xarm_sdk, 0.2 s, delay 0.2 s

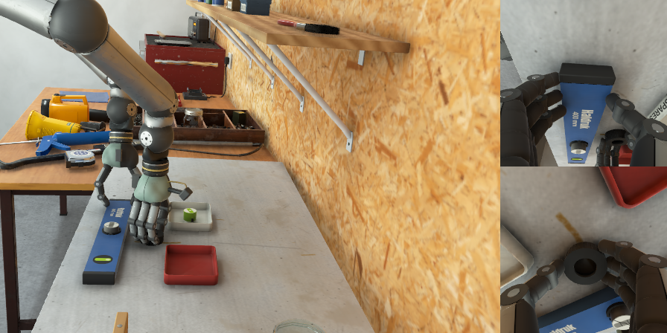R 518 -322 762, 0 0 -100, -75 -66 0, 49, tips 0 -32 145, 23 26 146, 0 34 147, -23 29 146. L 486 -133 773, -9 -27 -96, 94 -35 2, 53, tips 0 37 145, 23 -35 147, 0 -34 146, -23 -29 146. Base. Camera 147 -1470 1320, 45 84 -30, 89 -45 8
right.set_servo_cartesian([518.2, -322.2, 762.3, -179.8, 0.2, -48.3])
right.set_gripper_position(327)
right.move_thumb(0.0, -31.9, 145.0)
right.move_index(23.0, 26.2, 145.8)
right.move_middle(0.0, 34.4, 146.9)
right.move_ring(-23.0, 28.7, 146.2)
left.set_servo_cartesian([485.7, -132.9, 772.9, 179.0, 16.7, 69.3])
left.set_gripper_position(356)
left.move_thumb(0.0, 36.7, 144.5)
left.move_index(23.0, -35.0, 146.8)
left.move_middle(0.0, -33.8, 146.4)
left.move_ring(-23.0, -28.8, 146.2)
base.move(0.0, 0.0, 0.0)

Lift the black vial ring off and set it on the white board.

right.set_servo_cartesian([518.4, -322.4, 761.3, -179.3, 0.3, -50.1])
right.set_gripper_position(335)
right.move_thumb(0.0, -33.0, 145.0)
right.move_index(23.0, 27.7, 145.8)
right.move_middle(0.0, 35.5, 146.9)
right.move_ring(-23.0, 29.8, 146.1)
left.set_servo_cartesian([484.4, -134.0, 770.0, 179.7, 16.7, 69.4])
left.set_gripper_position(255)
left.move_thumb(0.0, 19.7, 141.6)
left.move_index(23.0, -23.6, 144.8)
left.move_middle(0.0, -22.9, 144.5)
left.move_ring(-23.0, -21.4, 144.3)
base.move(0.1, -0.1, 0.0)
